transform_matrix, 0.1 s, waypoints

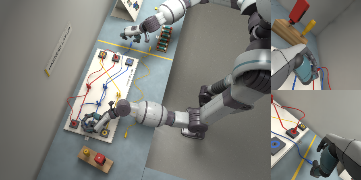R 708 -144 56, 6 -10 -99, 100 2 6, 23, tips 24 28 134, 25 88 136, 9 54 93. L 810 504 86, 97 4 -26, 9 -98 18, 0, tips 22 -48 133, 28 -65 136, 9 -56 78. Base. Camera 453 852 1495, 8 -41 -91, -96 -27 4
right matrix: -0.016 0.998 0.065 0.708 0.995 0.022 -0.099 -0.144 -0.100 0.063 -0.993 0.056; gripper: 0.023; thumb: 0.024 0.028 0.134; index: 0.025 0.088 0.136; middle: 0.009 0.054 0.093
left matrix: 0.243 0.094 0.966 0.810 0.200 -0.979 0.045 0.504 0.949 0.182 -0.256 0.086; gripper: 0.000; thumb: 0.022 -0.048 0.133; index: 0.028 -0.065 0.136; middle: 0.009 -0.056 0.078
base: 0.000 0.000 0.000

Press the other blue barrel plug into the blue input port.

right matrix: 0.003 0.998 0.062 0.710 0.995 0.003 -0.100 -0.133 -0.100 0.062 -0.993 0.011; gripper: 0.017; thumb: 0.025 0.029 0.134; index: 0.026 0.081 0.135; middle: 0.008 0.054 0.092
left matrix: 0.247 0.097 0.964 0.810 0.213 -0.976 0.044 0.503 0.945 0.194 -0.261 0.086; gripper: 0.001; thumb: 0.025 -0.058 0.128; index: 0.029 -0.055 0.130; middle: 0.009 -0.056 0.079
